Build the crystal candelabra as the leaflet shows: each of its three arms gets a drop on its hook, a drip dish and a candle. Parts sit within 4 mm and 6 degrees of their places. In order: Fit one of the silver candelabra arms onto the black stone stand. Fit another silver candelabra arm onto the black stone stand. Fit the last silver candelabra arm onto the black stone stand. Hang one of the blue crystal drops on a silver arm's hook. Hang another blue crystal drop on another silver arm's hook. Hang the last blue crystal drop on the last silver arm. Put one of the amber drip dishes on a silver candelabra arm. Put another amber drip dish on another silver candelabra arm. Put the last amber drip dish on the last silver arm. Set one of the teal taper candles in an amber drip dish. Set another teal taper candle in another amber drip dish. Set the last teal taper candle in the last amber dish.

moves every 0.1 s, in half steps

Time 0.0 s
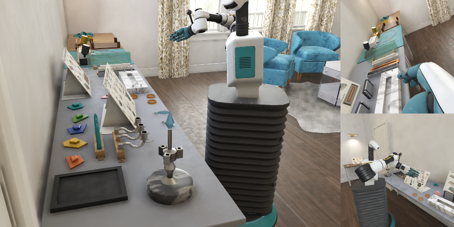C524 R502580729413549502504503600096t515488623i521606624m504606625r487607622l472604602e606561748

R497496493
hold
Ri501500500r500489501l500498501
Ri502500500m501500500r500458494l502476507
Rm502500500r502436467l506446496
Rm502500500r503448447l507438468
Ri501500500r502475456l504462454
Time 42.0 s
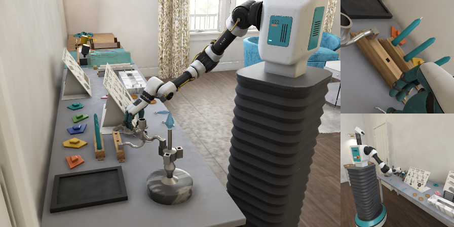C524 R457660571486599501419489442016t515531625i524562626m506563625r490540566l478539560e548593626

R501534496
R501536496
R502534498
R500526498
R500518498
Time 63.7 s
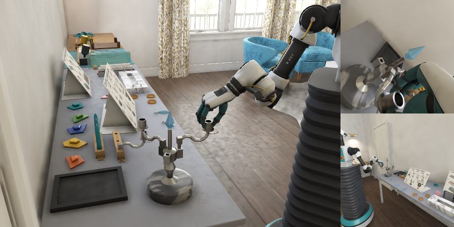C524 R534614484478597513406483469020t515529624i523565625m506562625r490543556l478542551e605608546

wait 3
R504494500
hold
hold
Rt502521493i498482493
hold
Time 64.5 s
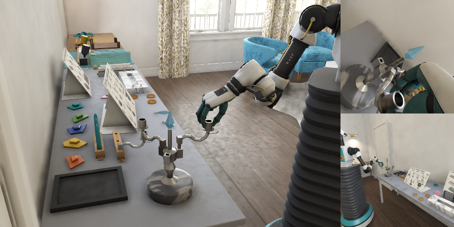C524 R534613485478597513406483469020t515529624i523565625m506562625r490543556l478542551e605608546

R502500498
R502508498504498500500
R502514498
R502518498502498502500
R504518500
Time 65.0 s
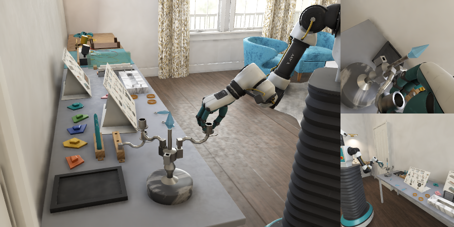C524 R534617484477596515407483468020t514529624i524564625m506562625r490543556l478542551e606609546

R504516500500500504500
R504512500t502511497i499491497m500498499
R502508498500500502500t499500500i500501500m500501500
Rt499498500i500502500m500503500
Rt499496500i500504500m500504500
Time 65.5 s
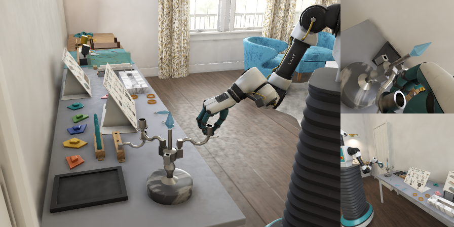C524 R534619485476596514407481468023t513526624i524566625m506563625r490543556l478542551e609610547

Rt501491500i500509500m500511500r500499502l500499501
Rt502491500r500500504l501498505
Rt502491501i500505501r500499504l500499503
Rm500503501r500497504l501499505
Rt500500501r500498504l501499504
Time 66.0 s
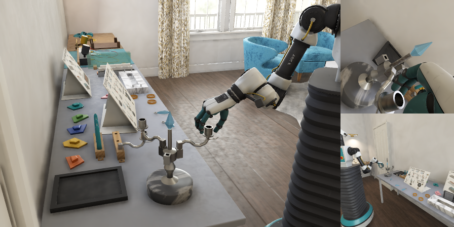C524 R534619485476596514407481468043t515516624i524575626m506574625r490541561l478540556e609610547

Rt500502500r500499504
Rt500503500r500501503l500499502
Rr500500502l500500502
Rr500500502l500500501
R502492500
R502466500
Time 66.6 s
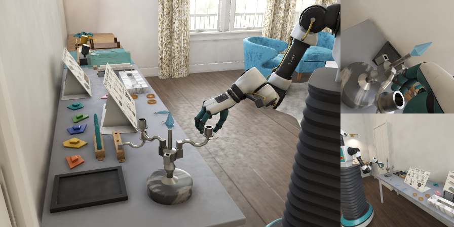C524 R534619485476596514407481468040t515519625i524575626m506575626r490540566l478539560e609610547

R500438500
R494420500
R482424503500502500500
R447458512498508502500
R414498526496514504500
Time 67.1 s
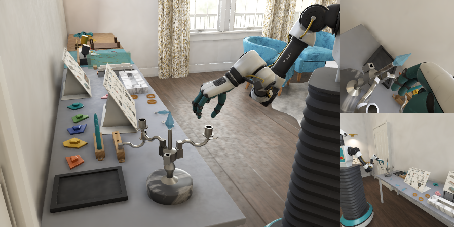C524 R530604486476596514407481470040t515519625i524574626m506575626r490540566l478539560e598605545

R399534541494516504500
R404548549494516502500
R412556558494518502500
R419556564494518504500
R427556573492516505500
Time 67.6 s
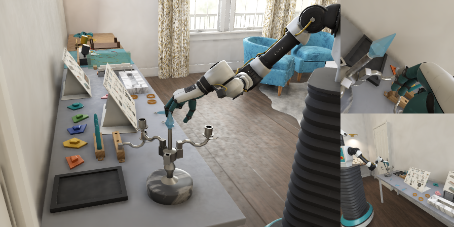C524 R506616498476596513404478485040t515519625i524574626m506575626r490540566l478539560e585594561

R430554579492516505500
R432550583492518503500
R432546587492520503500
R431540589490518503500
R429536589490516503500
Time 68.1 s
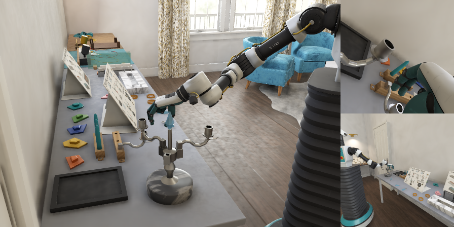C524 R488629518475596509403475501040t515519625i524574626m506575626r490540566l478539560e580584573

R430530587490516503500
R432530585490516503500
R447538568490512503500
R465542546494508502500
R484532521498504502500
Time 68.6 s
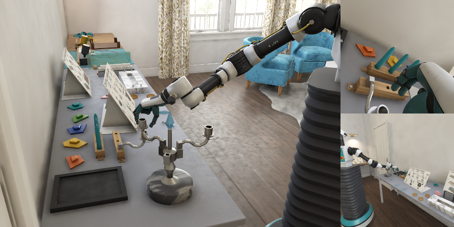C524 R473639537475597504404474514040t515519625i524574626m506575626r490540566l478539560e578582572

R498510506500502502500
hold
hold
R502496498
R502504498
